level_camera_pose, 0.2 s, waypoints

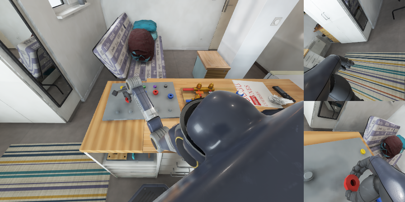R -162 585 547, 0 100 0, -53 0 85, 33, tips 15 21 124, 24 69 125, 6 70 125, -10 42 56, -22 42 51. L -507 485 -36, 0 100 0, 71 0 -71, 96, tips 15 12 123, 21 -106 124, 4 -106 125, -13 -107 122, -28 -104 102. Base. Head -45 48. Camera 1549, 0 74 67, 100 0 0
R460646387500600500447500585033t500500500i500500500m500500500r500500500l500500500 L373621241500600500571500429096t500500500i500500500m500500500r500500500l500500500 B500500500 E500500

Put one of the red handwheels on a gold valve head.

R470642389500600500452500588019t501513497i499493498m500494498r500499501
